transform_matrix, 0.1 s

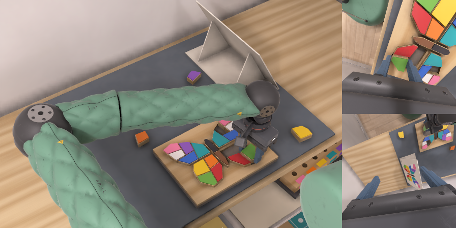R 666 -391 430, 0 0 -100, 0 100 0, 110. L 528 -158 52, 0 0 -100, 96 26 0, 42. Camera -71 392 1092, 59 -31 -75, -46 -89 0
right matrix: -1.000 -0.001 -0.002 0.666 -0.001 1.000 0.001 -0.391 0.002 0.001 -1.000 0.430; gripper: 0.110
left matrix: -0.264 0.964 0.001 0.528 0.964 0.264 0.001 -0.158 0.000 0.002 -1.000 0.052; gripper: 0.042

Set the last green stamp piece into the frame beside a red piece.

right matrix: -1.000 -0.001 -0.001 0.666 -0.001 1.000 0.001 -0.391 0.001 0.001 -1.000 0.430
left matrix: -0.265 0.964 0.000 0.528 0.964 0.265 0.003 -0.158 0.003 0.001 -1.000 0.046; gripper: 0.038
